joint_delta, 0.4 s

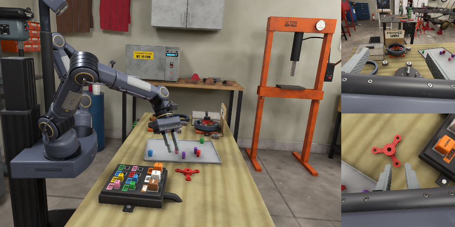R joints 28 32 40 95 102 -72 99, 538 -351 87, 27 -47 -84, -86 -51 0, 25. L joints 44 -29 -1 140 90 60 49, 361 272 265, 94 -34 -7, -35 -94 -6, 110. Torso joints 410. Base. Camera 411 -1292 472, 11 96 -25, 99 -10 5

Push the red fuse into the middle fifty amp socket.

R426603511385472524358500 B500500500
